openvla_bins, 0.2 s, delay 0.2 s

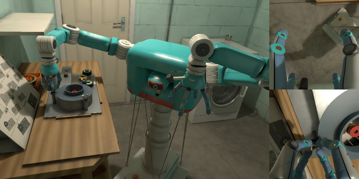R -393 -9 1008, -6 88 47, 69 37 -62, 16, tips 0 -15 124, 15 0 123, 0 15 124, -15 0 123. L 195 53 761, -6 88 47, -83 -30 46, 126, tips 0 73 123, 73 0 123, 0 -73 123, -73 0 123. Base. Camera 603, 6 -88 -47

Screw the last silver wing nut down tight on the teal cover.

128 121 124 129 110 119 33 128 128 128 127 128 129 128 128 128 128 128 128 128 128 128 128 128 128 255 128 128 128 128 128 128 128 128 128 128 128 128 128 128 128
